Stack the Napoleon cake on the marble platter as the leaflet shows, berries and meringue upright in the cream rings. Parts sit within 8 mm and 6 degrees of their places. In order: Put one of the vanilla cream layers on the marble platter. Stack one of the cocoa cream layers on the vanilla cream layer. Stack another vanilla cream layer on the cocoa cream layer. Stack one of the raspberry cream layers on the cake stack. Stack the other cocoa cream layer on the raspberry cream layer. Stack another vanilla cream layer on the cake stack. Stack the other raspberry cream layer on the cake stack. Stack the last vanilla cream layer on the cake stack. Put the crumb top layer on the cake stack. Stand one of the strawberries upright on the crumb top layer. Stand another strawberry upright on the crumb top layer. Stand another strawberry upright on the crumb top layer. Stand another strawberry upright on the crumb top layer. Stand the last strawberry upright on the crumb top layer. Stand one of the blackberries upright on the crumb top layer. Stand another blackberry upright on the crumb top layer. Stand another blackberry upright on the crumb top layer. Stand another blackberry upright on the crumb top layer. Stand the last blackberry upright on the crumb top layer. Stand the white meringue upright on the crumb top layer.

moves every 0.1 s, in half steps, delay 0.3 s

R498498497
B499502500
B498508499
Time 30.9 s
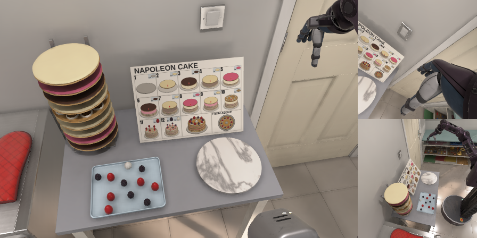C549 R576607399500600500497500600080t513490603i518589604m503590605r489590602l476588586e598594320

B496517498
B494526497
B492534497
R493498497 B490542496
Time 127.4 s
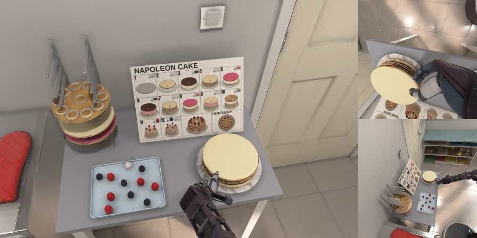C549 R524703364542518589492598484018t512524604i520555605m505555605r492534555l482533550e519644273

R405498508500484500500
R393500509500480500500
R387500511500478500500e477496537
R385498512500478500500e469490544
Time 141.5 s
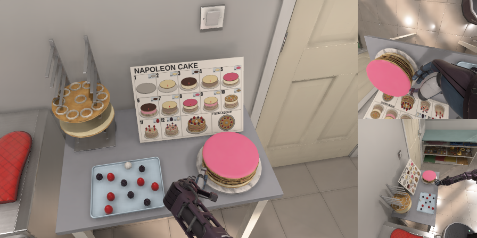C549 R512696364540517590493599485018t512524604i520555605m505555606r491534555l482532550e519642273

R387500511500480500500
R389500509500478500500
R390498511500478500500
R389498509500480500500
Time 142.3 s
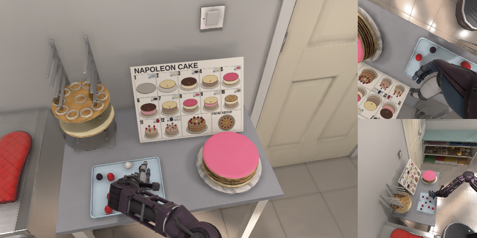C549 R466696370513517598498599483018t512524604i520555605m505555606r491534555l482532550e506641291

R388498512500480500500
R389498517500480500500
R396500531503480501500
R405498549503482501500
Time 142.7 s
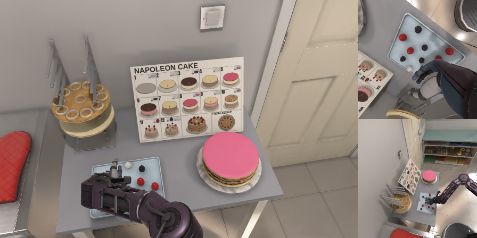C549 R442696373498517598501598483018t512524604i520555605m505555606r491534555l482532550e494641301

R429498567503488501500
R452498573506494501500
R474500558
R489498538
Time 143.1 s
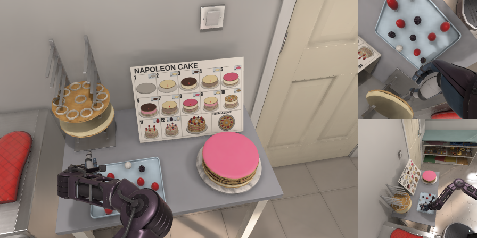C549 R422696381485516598503599484018t512524604i520555605m505555606r491534555l482532550e479642309

R498498518
hold
hold
hold
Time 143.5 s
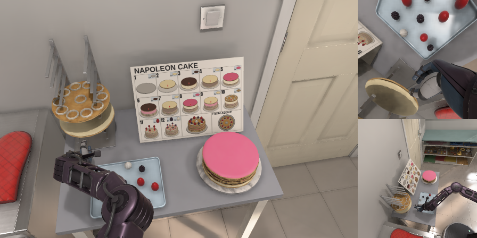C549 R417696392484514598502599486018t512524604i520555605m505555606r491534555l482532550e468644313

hold
hold
R499500498
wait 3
R497498507
R495498518
R493498529
R489498534
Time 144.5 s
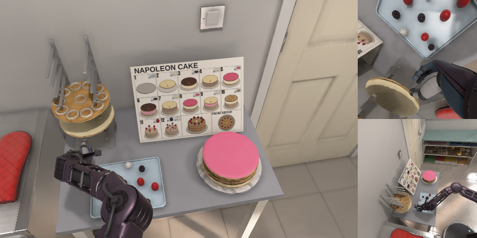C549 R417697393484514598502599486018t512524604i520555605m505555606r491534555l482532550e468645313

R492498534
R491498533
R493500529
R494498521e473506503
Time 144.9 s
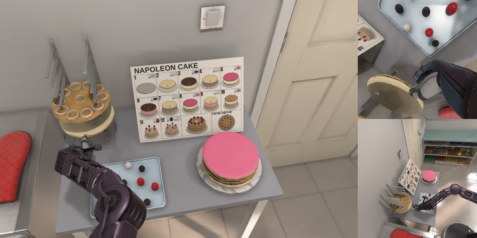C549 R416697398484514598502599486018t512524604i520555605m505555606r491534555l482532550e463646314

R497498509e487498499
hold
hold
Rt500505500i500495500m501494499
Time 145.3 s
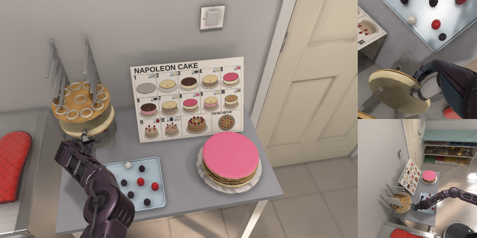C549 R415697405484514598502599486018t512524604i520555605m505555606r491534555l482532550e457648315

hold
Rt500505500i500494500m500494500
Rt500504500i500494500m500495500
Rt500504500i500497500m500501500
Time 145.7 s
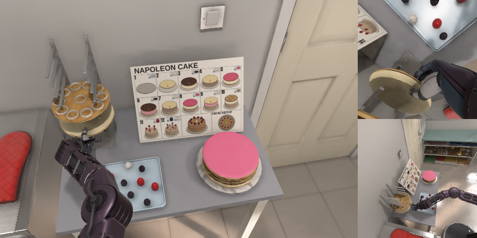C549 R415697405484514598502599486016t512525604i520554606m505554606r491534555l482532550e457648315

Rt501503499i499498499m500498499
Rt501507497i499496498m499496498r500500499l500501499
Rt501510496i498493497m499493497r500500497l501500498
R498498497l501500498
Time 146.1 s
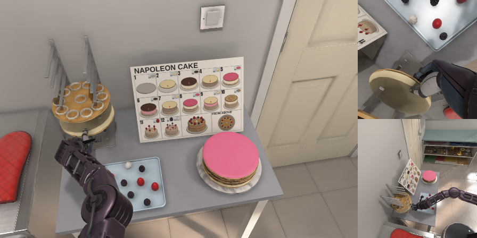C549 R415697405484514598502599486007t512529605i521549606m506550606r491534555l482532550e457648315

R499498488503500501500r500500498l501500498
R502498474506500501500m500495498r500500498l501500498
R507496457508500502500r500500498l500500498
R510490443511500502500r500500498l500500498
R511478433516500502500
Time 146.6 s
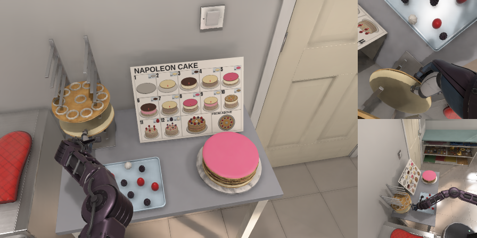C549 R415697404484513598502599487005t512531604i520548605m505548605r491534552l483533547e459647314

R512466427518500502500r500500498l500500498
R512458425521500503500
R513458422522500504500
R512464413517500503500t501510497i500496499m500496499r500501498l500501499
